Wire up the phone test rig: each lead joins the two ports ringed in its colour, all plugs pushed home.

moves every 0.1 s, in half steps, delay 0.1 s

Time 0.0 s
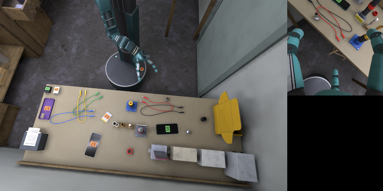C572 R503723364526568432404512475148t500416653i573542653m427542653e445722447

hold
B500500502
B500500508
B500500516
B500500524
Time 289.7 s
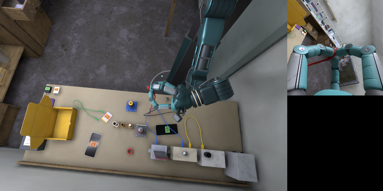C572 R504624299406505535527447581009t500487636i510506636m488507636e568670325

Ri500499500m506494494
Ri500499500m506494494
Ri500499500m506494494
Ri500499500m506494494
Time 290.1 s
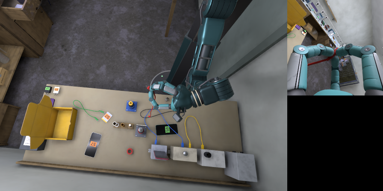C572 R504624299406505535527447581009t500487636i510506636m488507636e568670325

Ri500499500m506494494
Ri500499500m506494494
Ri500499500m506494494
Ri500499500m506494494
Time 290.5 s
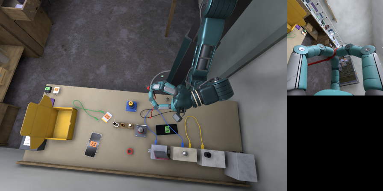C572 R504624299406505535527447581009t500487636i510506636m488507636e568670325

Ri500499500m506494494
Ri500499500m506494494
Ri500499500m506494494
Ri500499500m506494494
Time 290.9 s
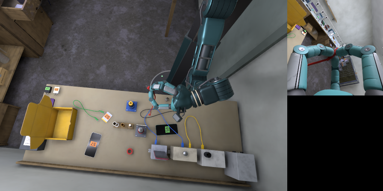C572 R504624299406505535527447581009t500487636i510506636m488507636e568670325

Ri500499500m506494494
Ri500499500m506494494
Ri500499500m506494494
Ri500499500m506494494
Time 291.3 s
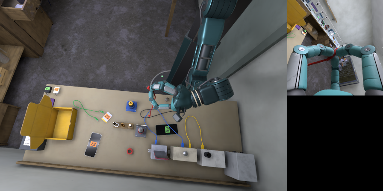C572 R504624299406505535527447581009t500487636i510506636m488507636e568670325

Ri500499500m506494494
Ri500499500m506494494
Ri500499500m506494494
Ri500499500m506494494
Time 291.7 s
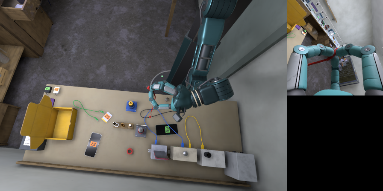C572 R504624299406505535527447581009t500487636i510506636m488507636e568670325

Ri500499500m506494494
Ri500499500m506494494
Ri500499500m506494494
Ri500499500m506494494
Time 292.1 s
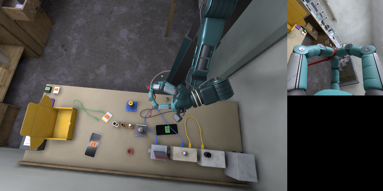C572 R504624299406505535527447581009t500487636i510506636m488507636e568670325

Ri500499500m506494494
R504500498i500499500m506494494
R510500494500498500500m506494494
R520498489500496500500m506494494
R528498485500494500500m506494494
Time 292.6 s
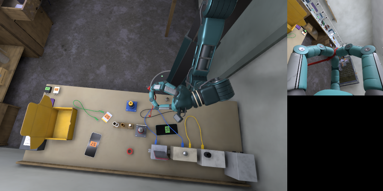C572 R505624299406505534527447581009t500487636i510506636m488507636e568670325

R535498479502492502500m506494494
R541498475502490502500m506494494
R549500470500490502500m506494494
R557498466500488502500m506494494
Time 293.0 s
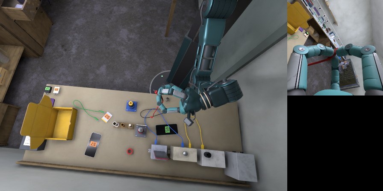C572 R513624294404504529522447582009t500487636i510506636m488507636e573670324

R567498464502484502500m506494494
R575498459502482502500m506494494
R585498457500480502500m506494494
R591498455500478502500m506494494
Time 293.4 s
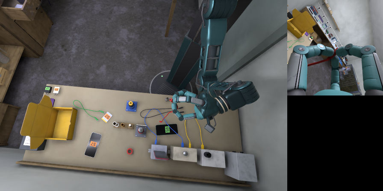C572 R527623286402503518514446583009t500487636i510506636m488507636e583669324

R595498455502476500500m506494494
R599498455502476500500m506494494
R599498457500474500500m506494494
R599500459500474500500m506494494
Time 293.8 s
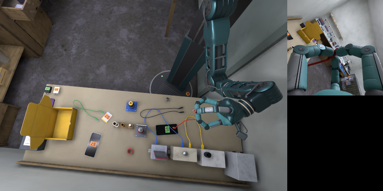C572 R547623276400502501500446584009t500487636i510506636m488507636e595668325

R599500463500474498500m506494494
R601500465500472498500m506494494
R601502467500470498500m506494494
R601504469502470498500m506494494
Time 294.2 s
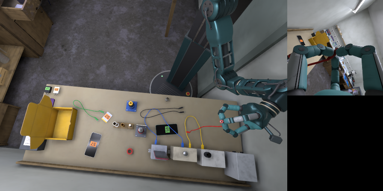C572 R569623267402503481483446582009t500488636i510506636m488507636e605666327

R597508471502472496500t500505496i500499500m506494494
R595514473502472496500m506494494
R589524477502472494500m506494494
R581532483502474494500m506494495
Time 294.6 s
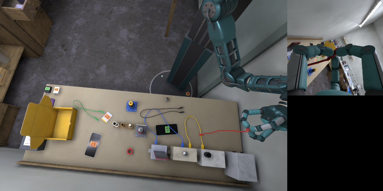C572 R591625260408505461464446576009t500488636i510506636m488507636e614664330

R574542489504476494500m506494495
R568548496504476494500m506494495
R560556504506476492500m506494495
R552562512506476492500m506494495
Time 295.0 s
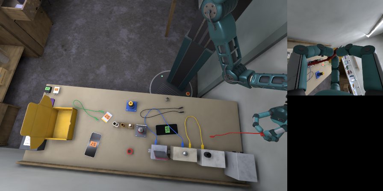C572 R608634257417510445449446567009t500488636i510506636m488507636e618666336

R547566520508478490500m506494495
R541572529508480490500t500504497m506494495
R535578537510482490500m506494495
R531582543512482488500m506494495
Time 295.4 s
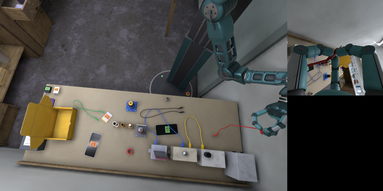C572 R619648261429519433435447554009t500487636i510506636m488507636e616674344

R530582545512480488500m506494495
R528580547514480488500m506494495
R532576545514480490500m506494495
R533570539516478489500i500499500m506494494
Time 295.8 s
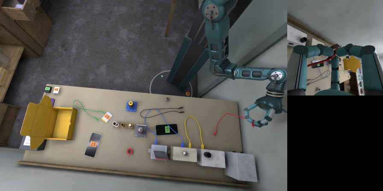C572 R626666270441531425423449539009t500487636i510506636m488507636e610683355

R535564531516476489500m506494495
R537560523514476492500i500499500m506494494
R537554515514476492500m506494495
R534546509514476492500m506494495
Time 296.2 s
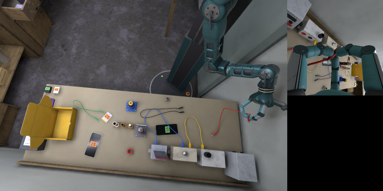C572 R634681277457542420415451520009t500487636i510506636m488507636e604687361

R532538501512476494500i500499500m506494494
R530534495510478496500m506494495
R528528491508478496500m506494495
R524522487508480496500m506494495
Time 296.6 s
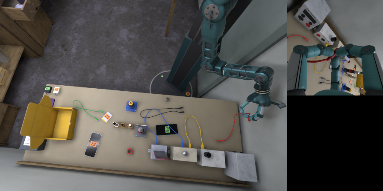C572 R642690278473551418411454501009t500487636i510506636m488507636e601689363

R518516485506484496500m506494495
R513512484504486498500m506494495
R510508486502488498500m506494495
R508504488502492498500m506494495
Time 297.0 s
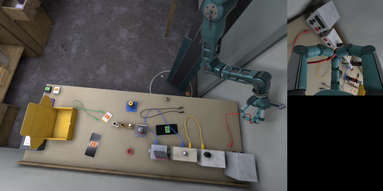C572 R646694275485555418411457487009t500487636i510506636m488507636e600688361

R504502492502494500500m506494495
Rm506494495
R500500500500500500500m506494494
Rm506494494
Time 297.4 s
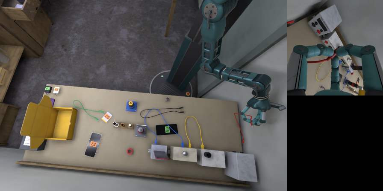C572 R648695273489556418411457483009t500487636i510506636m488507636e600688360

Rm506494495
Rm506494495
R500502500m506494495
R500510500m506494495e500510502
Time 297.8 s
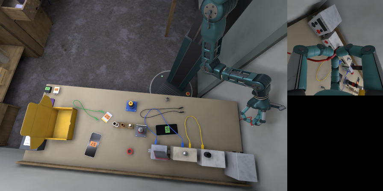C572 R648695273488556418411457483009t500487636i510506636m488507636e600688360

R500522502m506494495e500524500
R500534502m506494495e500536500
R500542500m506494495e500542500
R500550500m506494495e498544502
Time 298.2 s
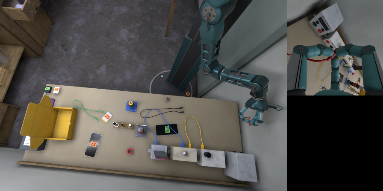C572 R648700273488556418411457483009t500487636i510506636m488507636e600692360

R498552500m506494495e496544504
R498546500m506494495e498542502
R500540500m506494495e500542500
R500540500m506494495e500542500
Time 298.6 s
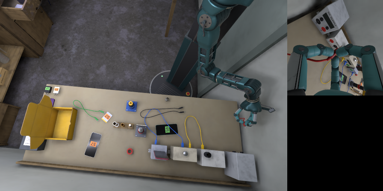C572 R647710273488556418411457483009t500487636i510506636m488507636e599702360

R500542500m506494494e500542500
R500540500m506494494e500542500
R500540500m506494495e500542500
R500540500m506494495e500542500
